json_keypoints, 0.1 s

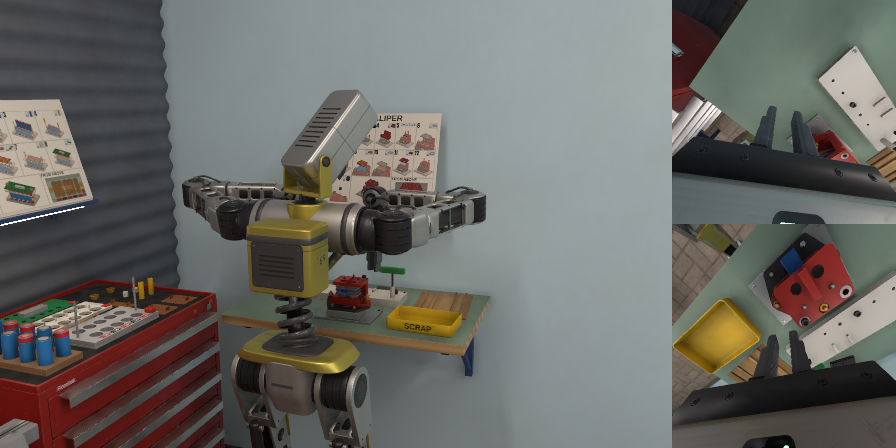R 359 -54 148, -2 2 -100, 40 91 1, 17. L 343 211 154, 7 6 -100, 57 -82 0, 22. Base. Camera -1371 -723 651, 89 41 -20, 41 -91 -1
{"right": {"points": [361.4, -55.8, 267.8, 351.5, -70.4, 147.7, 366.3, -37.0, 148.0]}, "left": {"points": [334.0, 204.6, 273.4, 354.8, 193.8, 153.8, 330.8, 228.6, 154.0]}, "base": [0.0, 0.0, 0.000]}

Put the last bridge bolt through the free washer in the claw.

{"right": {"points": [358.5, -72.9, 271.9, 352.9, -90.7, 152.0, 356.1, -54.4, 152.0]}, "left": {"points": [356.7, 180.0, 256.6, 378.2, 172.8, 136.9, 344.8, 198.8, 136.8]}, "base": [-0.1, 0.0, 0.000]}
